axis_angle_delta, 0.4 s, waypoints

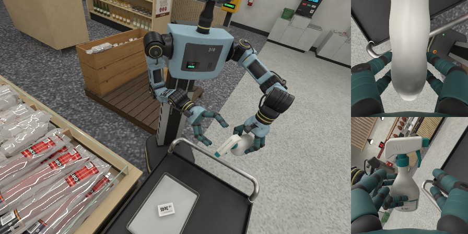R 512 -59 357, 88 47 -10, 19 -53 -83, 78, tips 19 -47 131, 19 47 131, -19 48 131, -19 -47 131. L 544 70 313, 4 -12 -99, -94 -34 1, 48, tips 19 32 130, 19 -33 131, -19 -33 131, -19 32 131. Camera 855 -382 815, -67 28 -69, 24 96 16

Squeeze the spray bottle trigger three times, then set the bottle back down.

right position: 1.4 1.0 0.0; rotation: -0.29 -0.71 0.64 0.2; gripper: 7.6; thumb: 0.0 0.1 0.0; index: 0.0 -0.2 0.0; middle: 0.0 -0.2 0.0; ring: 0.0 0.1 0.0
left position: -0.1 0.0 0.2; rotation: -0.85 -0.49 0.22 0.1; gripper: 3.4; thumb: 0.0 -2.8 -0.9; index: 0.0 4.1 -1.7; middle: 0.0 4.3 -1.8; ring: 0.0 -4.0 -1.7
